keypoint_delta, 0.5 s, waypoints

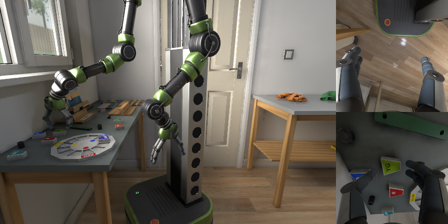R -535 305 857, 3 100 0, 100 -3 3, 60, tips 0 -39 145, 12 38 147, -12 38 147. L 1 405 741, 0 100 0, 90 0 44, 126, tips 0 75 145, 12 -74 147, -12 -74 147. Base. Camera 1089, 0 26 96, 100 1 0

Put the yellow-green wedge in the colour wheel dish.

R500518500517500500483500500t500509500i500491500m500491500 L501500500 B500500500
